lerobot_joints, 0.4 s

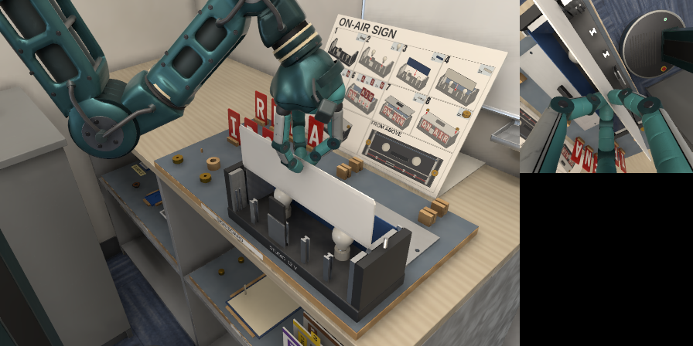R joints 14 10 123 -18 -99 -161, 421 -123 214, -5 0 -100, -74 67 4, 0, tips 0 -7 151, 9 5 153, -6 3 151. Torso joints 808. Base. Camera 201 -598 555, 25 78 -57, 94 -34 -6
{"j1.pos": 14.0, "j2.pos": 10.2, "j3.pos": 123.0, "j4.pos": -18.4, "j5.pos": -99.0, "j6.pos": -161.3, "grip.pos": 0, "thumb_x.pos": 0.0, "thumb_y.pos": -6.8, "thumb_z.pos": 150.6, "index_x.pos": 9.1, "index_y.pos": 5.2, "index_z.pos": 152.8, "middle_x.pos": -5.7, "middle_y.pos": 3.3, "middle_z.pos": 151.2, "t1.pos": 808.3, "forward.pos": 0.0, "left.pos": 0.0, "turn_left.pos": 0.0}

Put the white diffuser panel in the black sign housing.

{"j1.pos": 13.8, "j2.pos": 7.7, "j3.pos": 119.4, "j4.pos": -18.6, "j5.pos": -93.3, "j6.pos": -159.2, "grip.pos": 9, "thumb_x.pos": 0.0, "thumb_y.pos": 8.4, "thumb_z.pos": 141.2, "index_x.pos": -17.0, "index_y.pos": -9.3, "index_z.pos": 134.3, "middle_x.pos": 15.6, "middle_y.pos": -9.8, "middle_z.pos": 134.5, "t1.pos": 808.3, "forward.pos": 0.1, "left.pos": 0.0, "turn_left.pos": 0.0}
